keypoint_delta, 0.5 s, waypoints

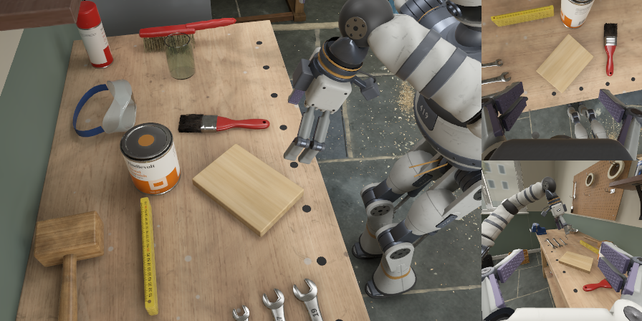R 181 463 830, -27 7 -96, -96 -2 27, 120. L 76 524 507, -34 94 6, 3 -5 100, 120. Camera 738, -2 77 64, 100 3 0

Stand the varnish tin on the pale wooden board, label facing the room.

R500499500501500500501500500 L355576521439431535369421546
